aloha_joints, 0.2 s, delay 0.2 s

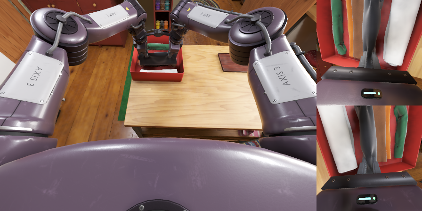R joints 97 2 -124 39 -53 24 48, 719 -64 120, 29 14 -95, 96 -1 29, 15. L joints 97 2 -123 39 -54 23 47, 719 80 120, 30 -14 -94, -95 0 -30, 13. Torso joints 710. Base. Head 0 63. Camera 111 11 602, 46 -1 -89, 0 -100 1
[1.690, 0.035, -2.141, 0.674, -0.945, 0.405, 0.812, 0.11, 1.694, 0.038, -2.157, 0.687, -0.923, 0.421, 0.839, 0.14, 0.710, 0.000, 0.000, 0.000, -0.001, 1.100]

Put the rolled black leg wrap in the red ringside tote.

[1.695, 0.040, -2.187, 0.716, -0.932, 0.455, 0.856, 0.09, 1.702, 0.044, -2.206, 0.732, -0.908, 0.470, 0.889, 0.11, 0.710, 0.000, 0.000, 0.000, 0.000, 1.099]
